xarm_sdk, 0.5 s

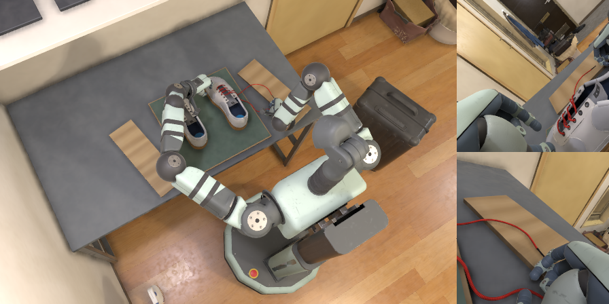R 468 -162 770, 40 25 -88, 53 -85 0, 7, tips 15 25 91, 15 54 92, 6 36 62, -8 34 55. L 597 63 927, 5 -29 -95, -27 92 -30, 9, tips 13 -24 104, 13 -55 105, 5 -37 63, -8 -34 56. Base. Camera -35 455 2260, 26 -23 -94, -52 -85 6
right.set_servo_cartesian([468.4, -161.6, 770.3, 179.8, -28.1, 32.3])
right.set_gripper_position(74)
right.move_thumb(14.6, 25.4, 91.0)
right.move_index(15.0, 53.5, 91.6)
right.move_middle(5.5, 36.4, 62.3)
right.move_ring(-8.2, 33.7, 54.9)
left.set_servo_cartesian([597.0, 63.0, 927.4, -162.8, -1.8, -164.1])
left.set_gripper_position(98)
left.move_thumb(12.7, -23.8, 104.4)
left.move_index(12.7, -54.8, 105.0)
left.move_middle(5.2, -36.6, 62.5)
left.move_ring(-8.3, -33.5, 55.7)
base.move(0.0, 0.0, 0.0)

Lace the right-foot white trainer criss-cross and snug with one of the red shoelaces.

right.set_servo_cartesian([468.8, -162.0, 787.0, 179.5, -27.9, 33.9])
right.set_gripper_position(92)
right.move_thumb(14.7, 23.9, 90.2)
right.move_index(14.4, 53.8, 91.8)
right.move_middle(5.5, 36.4, 62.8)
right.move_ring(-8.3, 34.2, 54.8)
left.set_servo_cartesian([596.9, 62.9, 927.4, -162.8, -1.8, -164.1])
left.set_gripper_position(99)
left.move_thumb(12.7, -23.3, 104.3)
left.move_index(12.7, -55.5, 105.2)
left.move_middle(5.1, -37.1, 62.1)
left.move_ring(-8.4, -33.8, 55.3)
base.move(-0.1, 0.0, 0.0)
